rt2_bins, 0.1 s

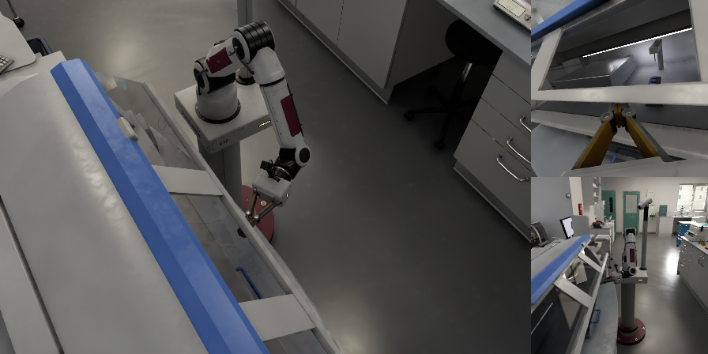R 616 -239 1065, 44 -89 -14, -90 -43 -6, 0. Camera 1263 -591 2315, -50 32 -81, 53 85 1

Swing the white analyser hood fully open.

0 128 130 148 124 128 128 255
